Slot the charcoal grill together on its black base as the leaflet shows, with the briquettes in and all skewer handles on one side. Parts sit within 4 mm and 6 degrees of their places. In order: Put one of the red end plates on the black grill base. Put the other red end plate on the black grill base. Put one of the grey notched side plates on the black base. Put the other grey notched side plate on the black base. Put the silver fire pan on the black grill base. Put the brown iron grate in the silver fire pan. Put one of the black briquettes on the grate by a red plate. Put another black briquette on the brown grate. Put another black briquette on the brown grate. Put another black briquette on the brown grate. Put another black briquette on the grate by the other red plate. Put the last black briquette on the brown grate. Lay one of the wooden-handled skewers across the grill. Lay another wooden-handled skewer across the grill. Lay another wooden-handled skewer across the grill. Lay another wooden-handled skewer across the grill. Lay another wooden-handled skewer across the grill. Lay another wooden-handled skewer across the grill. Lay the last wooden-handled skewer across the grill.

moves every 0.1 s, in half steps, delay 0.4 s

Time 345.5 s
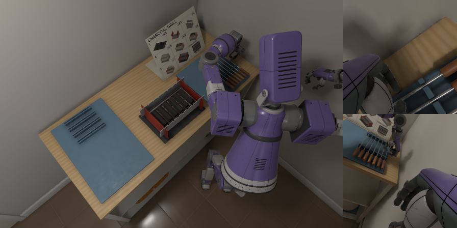C563 R689740423500600500451500587028t515525624i523569625m506568625r490540566e734717341 L606796508475594476432466435008t518470606i518437608m506456574r490460566e553731449

Lt500497500i500503500
Lt500495500i500505500
Li500505500
Li501505500
Lt500498500i501505500
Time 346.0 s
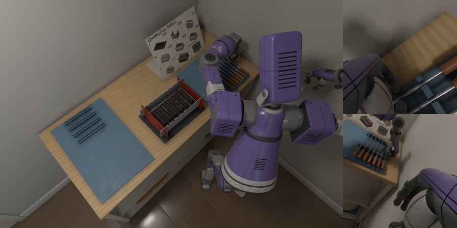C563 R688740423500600500451500587028t515525624i523569625m506568625r490540566e734717341 L606798508476594476432466435008t518469606i518437608m506456574r490460566e553732449

Li501505500
Lt500498500i500505500
Lt500501499i500501499
Lt500497497i500503497m500500498r500500498
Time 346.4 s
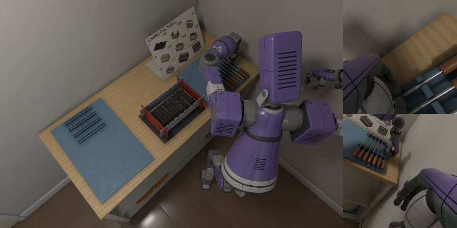C563 R688740423500600500451500587028t515525624i523569625m506568625r490540566e734717341 L606798508476594476432466435000t518465606i519444608m506456574r490460566e553732449

Lt501493495i502507494m500500497r500500497
Lt501490495i502509494m500500497r500500497
Lt501493497i501507496m500500497r500500497
Lt501491496i501509495m500500497r500500497
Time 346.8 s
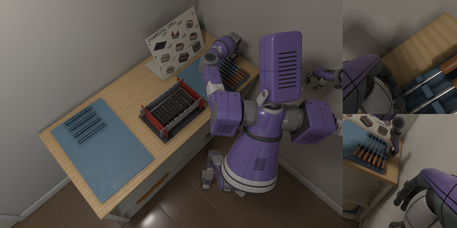C563 R688740423500600500451500587028t515525624i523569625m506568625r490540566e734717341 L606798508476594476432466435000t518464606i519447607m506456574r490460566e553732449

Lm500500497r500500497
Lt501490496i502510495m500500497r500500497
L500498500m500500497r500499497
L500482500
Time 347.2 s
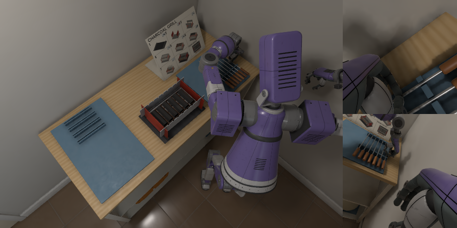C563 R688740423500600500451500587028t515525624i523569625m506568625r490540566e734717341 L606798508476594476432466435000t517462605i519448607m506456570r490460562e553732449

L500460500t502490495i502510493m500500497r500499498
L500430498
L495408494
L486396485502500496500m500499498r500499499e459444494
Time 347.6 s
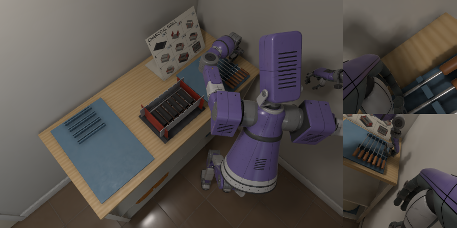C563 R688741423500600500451500587028t515525624i523569625m506568625r490540566e734717341 L606796508475594476432466435000t517462606i519448608m507456566r490459558e553731449

L473400471503500494500
L455414452507500489500
L443434437509500487500
L432458426508500483500
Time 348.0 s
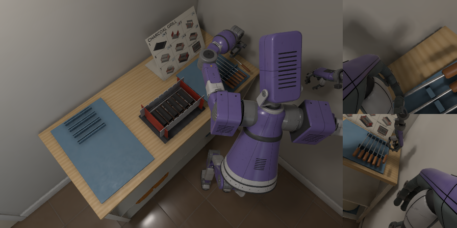C563 R689741423500600500451500587028t515525624i523569625m506568625r490540566e734717341 L605779507476594477432467435000t518462606i520448608m507456564r490458557e548723449

L426476419508500481500
L421492415510502481500e379512414
L421498415510502481500e385510399
L421502413510500481500
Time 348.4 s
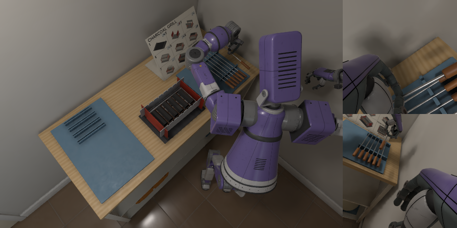C563 R688740423500600500451500587028t515525624i523569625m506568625r490540566e734717341 L594765495485598484429478433000t518462606i520448608m507455563r490458556e526717441

L423502413510500481500
L423502413510502481500
L423502415510502481500
L421502415508500481500
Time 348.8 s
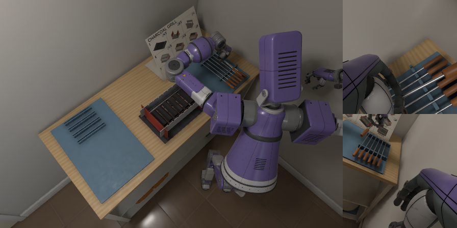C563 R688740423500600500451500587028t515525624i523569625m506568625r490540566e734717341 L579764478499600492427493432000t518462606i520448608m507455563r490457556e502720422

L421502415508500481500
L423502415510502481500e480494341
L421502415510502479500e498496341
L421500417510500479500e515508348
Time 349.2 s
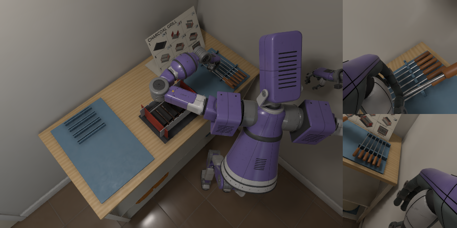C563 R688741423500600500451500587028t515525624i523569625m506568625r490540566e734717341 L563764461512599500427509433000t518462606i520448608m507455563r490457556e487722393

L421502417510500481500e528518355
L423506417510502481500e537528372
L430510423510502481500e543536391
L444516439507502485500e537532424
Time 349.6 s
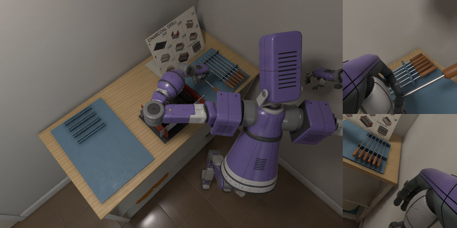C563 R688741423500600500451500587028t515525624i523569625m506568625r490540566e734717341 L547764444526596507429524434000t518462606i520448608m507455563r490457556e485721360

L462518460503502492500e525526453
L480510480502500496500
L493506495500500498500
hold
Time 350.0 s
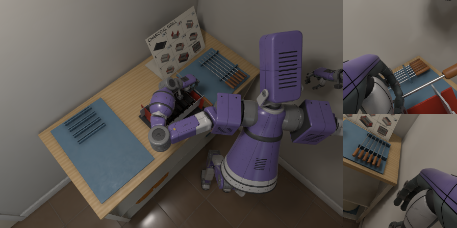C563 R688741423500600500451500587028t515525624i523569625m506568625r490540566e734717341 L534765429538592514432538437000t518462606i520448608m507455563r490458556e493728336

hold
L498506500500496504500
L496514500505492506500
L496524498505490506500
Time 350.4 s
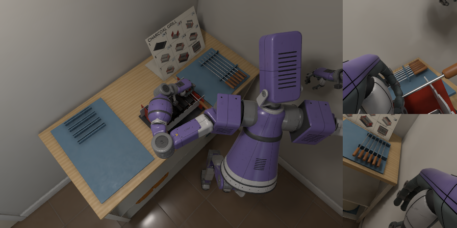C563 R689740423500600500451500587028t515525624i523569625m506568625r490540566e734717341 L532767427540591515433540437000t518462606i520448608m507455563r490458556e495729334

L498530500505492506500
L498528500
L500520500502498502500
L500510500
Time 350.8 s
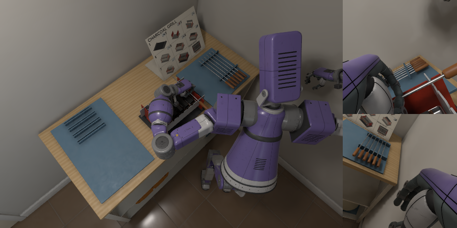C563 R688740423500600500451500587028t515525624i523569625m506568625r490540566e734717341 L531770427536591518435539435000t518462606i520448608m507455563r490458556e496730332

hold
hold
Lt501493496i501508494
L500498500t500498499i500503498
